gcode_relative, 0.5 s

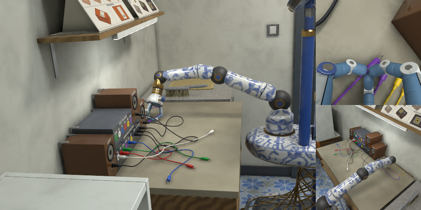R 722 178 7, 12 54 -83, 93 23 28, 5, tips 0 -11 132, 8 5 129, -9 6 132. Base. Camera -12 1903 687, 35 -89 -30, -94 -34 -8

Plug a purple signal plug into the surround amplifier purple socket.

G91 G1 X0.0 Y-0.3 Z14.6 A0.0 B0.0 C0.0 S0.0
M100 (thumb) 0.0 1.4 -1.0
M100 (middle) 1.5 -1.2 -0.6
